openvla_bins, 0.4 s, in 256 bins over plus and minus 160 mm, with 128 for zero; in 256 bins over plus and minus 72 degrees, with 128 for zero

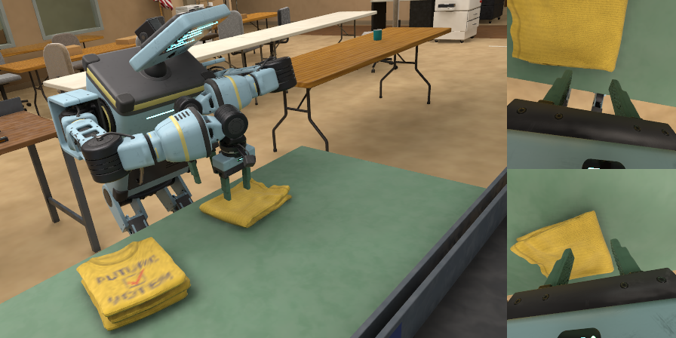R -45 58 1196, 6 85 52, -72 39 -57, 60. L -141 17 1314, 21 90 39, -72 41 -56, 61. Base. Camera 1453, -10 -91 -41

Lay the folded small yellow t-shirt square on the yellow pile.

110 136 109 125 126 130 140 101 138 106 125 127 131 140 128 128 128
